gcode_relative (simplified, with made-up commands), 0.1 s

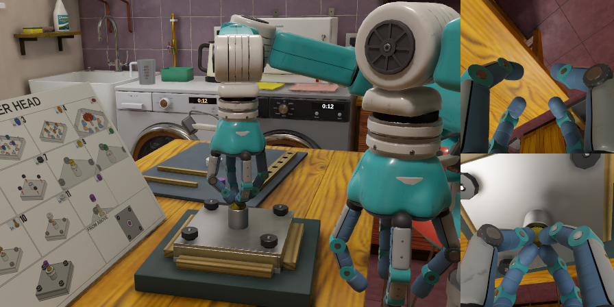R 446 -35 110, 1 0 -100, -100 -9 -1, 9, tips 0 -12 121, 11 0 121, 0 11 119, -8 0 119. L 380 302 145, 1 0 -100, -91 41 -1, 38, tips 0 26 123, 26 0 123, 0 -26 123, -26 0 123. Base. Camera 606 666 383, -20 -94 -27, -98 21 -1

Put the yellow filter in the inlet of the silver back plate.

T1 G91 G1 X-0.2 Y-0.3 Z2.5 A0.0 B0.0 C0.0 S7.5
T2 G91 G1 X0.0 Y0.0 Z0.0 A0.0 B0.0 C0.0 S38.9
